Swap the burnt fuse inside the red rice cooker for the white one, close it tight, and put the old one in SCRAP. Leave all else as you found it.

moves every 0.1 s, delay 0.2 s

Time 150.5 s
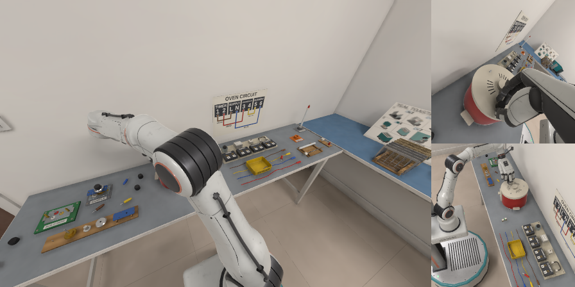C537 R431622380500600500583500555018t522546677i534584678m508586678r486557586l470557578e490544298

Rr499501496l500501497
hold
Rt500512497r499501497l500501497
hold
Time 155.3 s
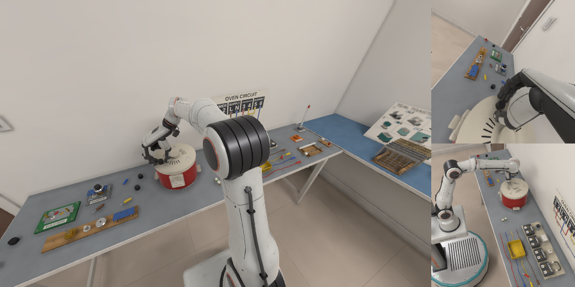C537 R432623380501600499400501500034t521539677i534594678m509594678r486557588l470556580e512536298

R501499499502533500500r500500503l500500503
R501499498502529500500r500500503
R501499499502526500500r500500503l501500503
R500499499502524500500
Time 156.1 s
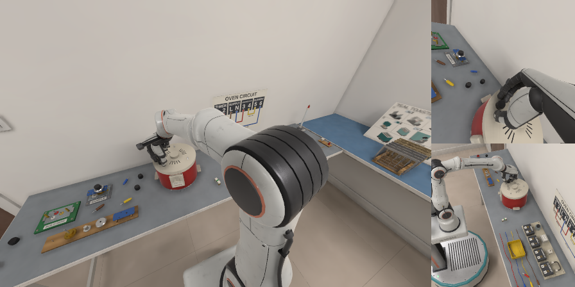C537 R432622380499600499433500574033t521540677i534593678m509594678r486557594l470555585e519532281

R500499499501522499500
R500499500501524499500
R500499500501527499500
R500499500501532499500
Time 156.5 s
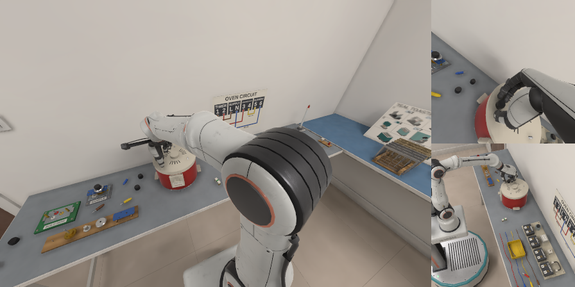C537 R432622380499600499457501590033t521540677i534593678m509594678r486557594l470555585e519532280

R500499500501535499500
R500499500501537498500
R500499500501537498500
R500499500501537498500
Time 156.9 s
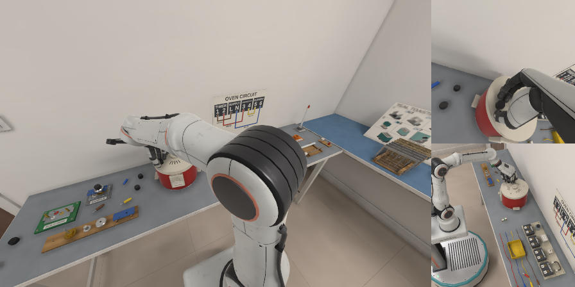C537 R431622380498600499504501600033t521540677i534593678m509594678r486557594l470555585e514533282

R500499500500538499500
R499500500500537499500
R500500500499535499500t500505500i500495500m500495500
R500500500499528499500t500506500i500494500m500494500
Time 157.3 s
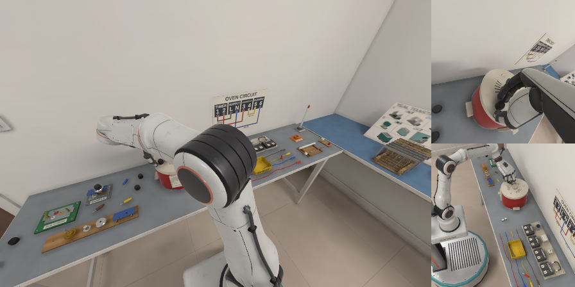C537 R431622380499600501562500579033t521540677i534593678m509594678r486557594l470555585e498538292

R501500500499519499500t500506500i500494500m500494500
R501499499499510499500t500505500i500494500m500494500
Rt500505500i500494500m500494500
R501499500500501500500t500503499i500498499m500498499
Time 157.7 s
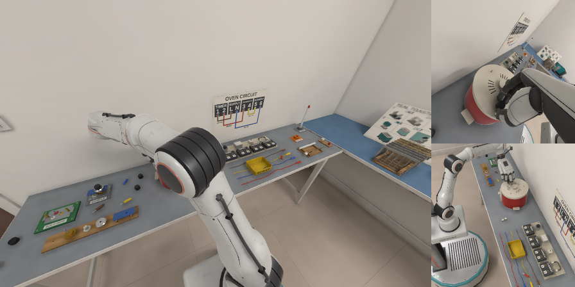C537 R431622380499600500583500556020t521546677i534587679m509587679r486557594l470555585e490543298

Rt501509497i499496498m500496497r500500498l500500498
R501500499t501515495i498494497m500493496r500500496l501500496
Rt502517494i498492497m499492496r500500496
Rt502516495r500500496l501501496
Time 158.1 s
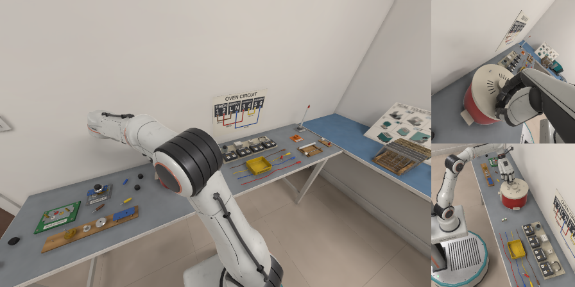C537 R431622380500600500583500555018t521547677i534585678m509587678r486557593l470555584e490544298

Rr500500496l501501496
R502498499500498500500m500492497r499500496
R502498499500491500500r499501496l500501497
R502498499500482500500r500501496l500501497
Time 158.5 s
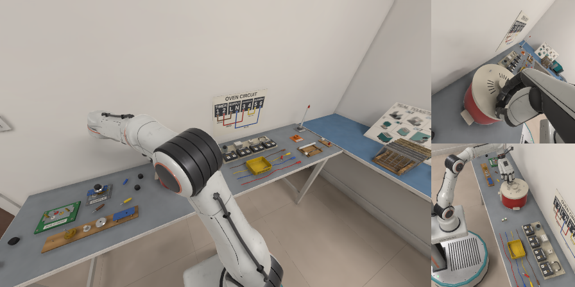C537 R431622380500600500583500556017t521548676i534585678m508586678r486557587l471556578e490544298

R502498499500471500500
R502498499500465500500t500516495m500493497r500501496l500501497
R502498499500463501500
R503498500500462501500
